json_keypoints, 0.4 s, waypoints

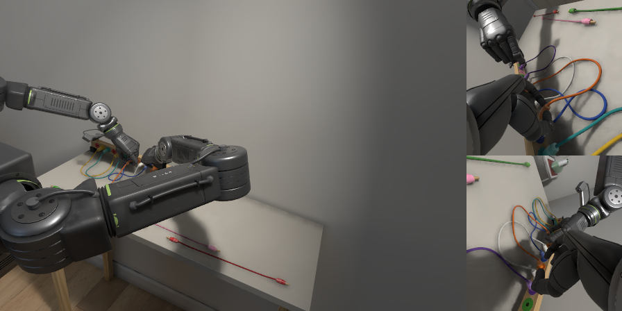R 574 -75 73, 49 3 -87, 0 100 4, 11, tips 15 23 90, 14 56 91, 5 37 62, -8 33 54, -19 33 48. L 595 47 38, 22 -2 -98, 3 100 -1, 2, tips 14 -27 91, 15 -47 92, 6 -37 55, -8 -35 49, -18 -34 44. Base. Camera -144 -527 647, 84 23 -50, 35 -92 16
{"right": {"points": [515.4, -78.9, 177.3, 574.1, -90.4, 72.1, 574.2, -59.4, 73.3], "thumb": [14.7, 22.6, 90.4], "index": [14.4, 55.8, 91.2], "middle": [5.4, 36.6, 62.1], "ring": [-8.2, 33.2, 54.5], "little": [-18.6, 33.4, 48.4]}, "left": {"points": [569.1, 48.7, 155.0, 595.2, 57.6, 37.7, 594.6, 35.7, 37.9], "thumb": [14.3, -27.4, 90.8], "index": [15.5, -46.8, 91.8], "middle": [5.7, -36.8, 54.8], "ring": [-8.3, -34.9, 49.1], "little": [-18.2, -34.1, 44.5]}, "base": [0.0, 0.0, 0.000]}

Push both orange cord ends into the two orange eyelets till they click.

{"right": {"points": [507.6, -89.7, 181.3, 565.8, -101.1, 75.8, 565.9, -70.5, 77.0], "thumb": [14.8, 22.8, 90.4], "index": [14.4, 55.9, 91.1], "middle": [4.7, 36.6, 61.9], "ring": [-8.2, 33.6, 55.0], "little": [-18.0, 32.9, 49.3]}, "left": {"points": [575.3, 42.5, 149.9, 601.9, 49.9, 32.7, 601.2, 29.9, 33.0], "thumb": [15.0, -31.5, 89.3], "index": [16.5, -42.8, 88.6], "middle": [5.7, -37.8, 53.8], "ring": [-8.3, -35.9, 48.1], "little": [-18.2, -35.1, 43.5]}}
